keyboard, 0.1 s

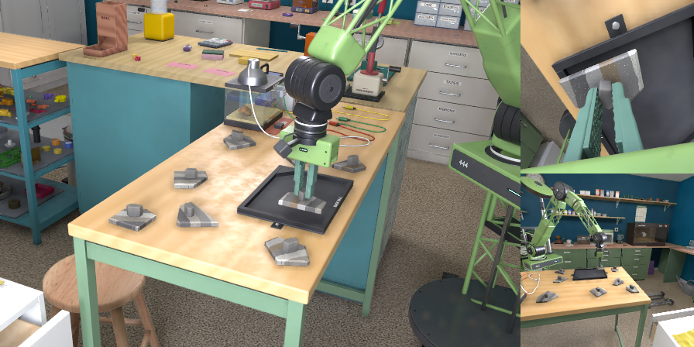R 120 502 1015, 0 100 0, -87 0 49, 14. Base. Camera 554, 2 41 91, 100 -6 0

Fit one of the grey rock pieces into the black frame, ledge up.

> f4 s1 x5
